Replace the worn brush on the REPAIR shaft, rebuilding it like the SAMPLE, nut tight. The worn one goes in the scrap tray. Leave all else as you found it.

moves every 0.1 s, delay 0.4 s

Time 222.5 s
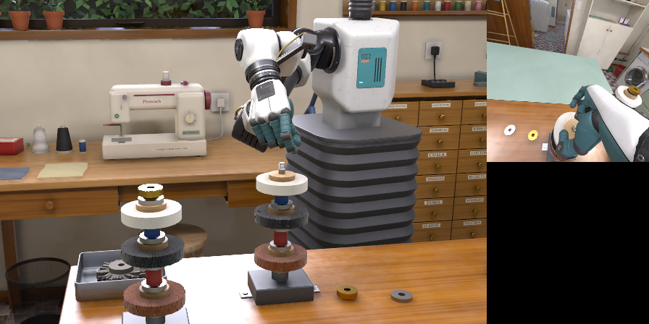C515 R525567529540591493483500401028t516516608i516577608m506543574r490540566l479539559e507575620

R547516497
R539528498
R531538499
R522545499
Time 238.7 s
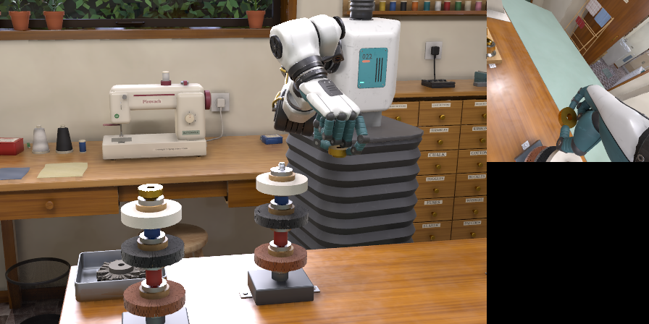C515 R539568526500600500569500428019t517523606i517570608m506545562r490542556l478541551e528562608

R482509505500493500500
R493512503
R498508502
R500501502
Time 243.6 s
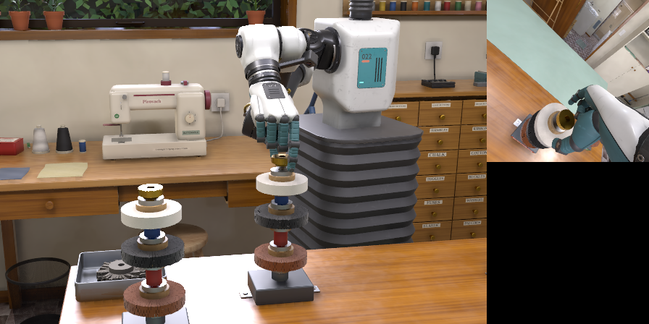C515 R517571529500600500530500405049t516503624i515592625m506543574r490541565l479539559e513571615

R507498523
R501498523
R493499511
R485499498
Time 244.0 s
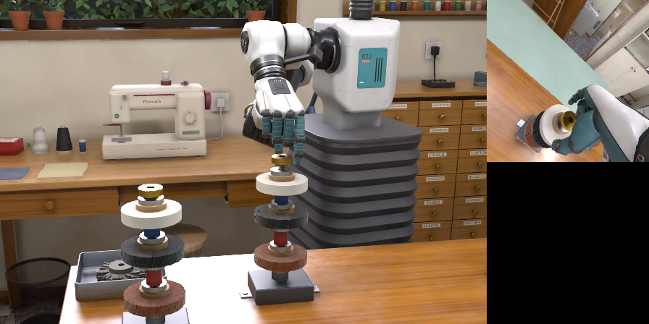C515 R520570533500600500530500405051t515502624i515592625m506543574r490540566l479539559e513572616

R476498495
R468498501
R468498510i497493501
R476497518i497486502
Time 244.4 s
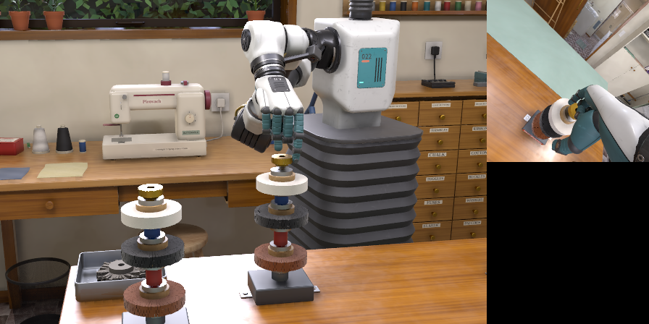C515 R519570539500600499530499405051t515502624i516592625m506543574r490540566l479539559e507575620

R497497520i500485502
R515497516i501495500
R529499506i501501500
R533500497i501504500
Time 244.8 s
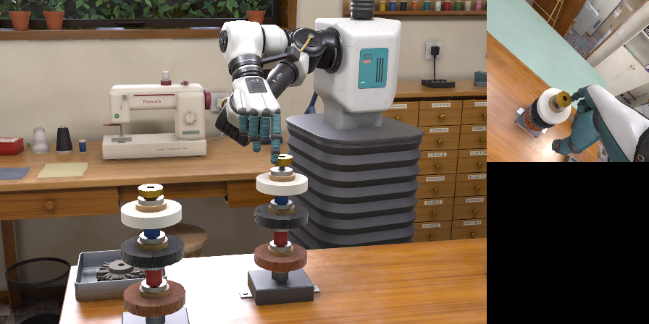C515 R507570539500600500530500405054t515502624i514598624m506543574r490540566l479539559e497571623

R529500490
R520500484i501512499
R503499484i500512499
R488499488i500503500
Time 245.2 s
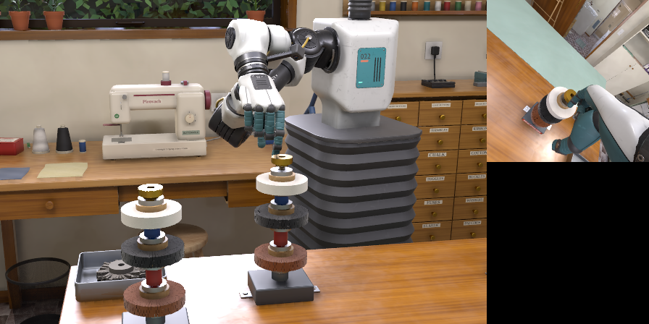C515 R513569545500600499529499404046t515502624i514583626m506543574r490540566l479539559e494573627

R474498496i500499500
R469497504i499497500
R470497512i498492501
R479496518i497485503
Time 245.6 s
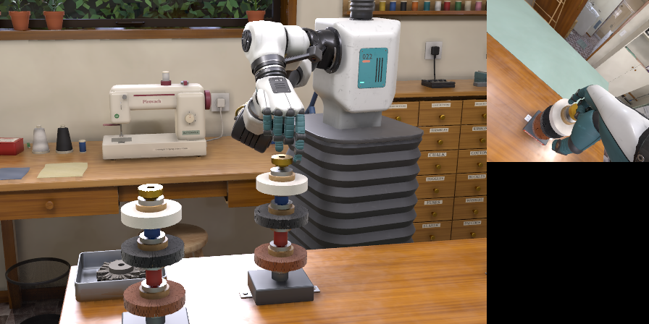C515 R519570538500600500530500405052t515501624i516594625m506543574r490540566l479539559e507575620

R498497519i500485502
R515498515i500495501
R528499506i500502500
R533499498
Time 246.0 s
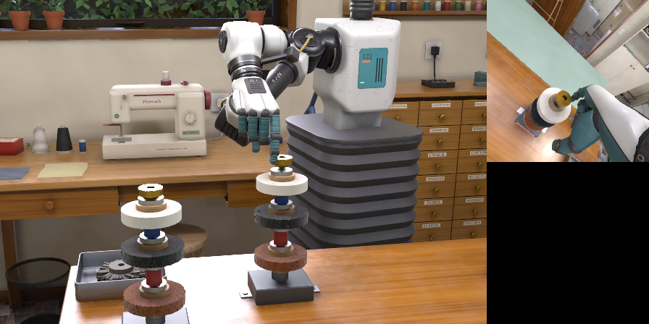C515 R507570539500600500530500405053t515501624i514597624m506543574r490540566l479539559e497571624

R530499491i502508499
R521500485i502513499
R503500483i501514498
R487499487i500504499
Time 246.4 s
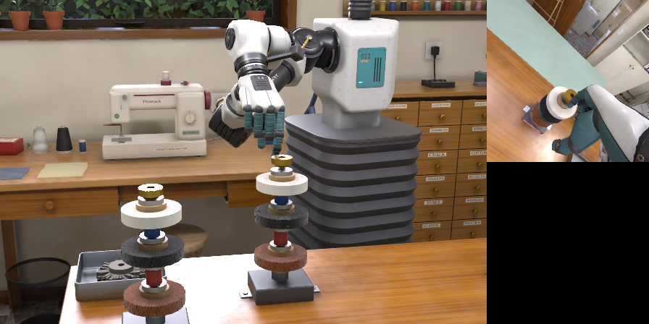C515 R513570544500600500529500404046t515501624i514583626m506543574r490540566l479539559e494573627

R475497496i499499500
R469497505i499496501
R470498512
R478497517i498485503
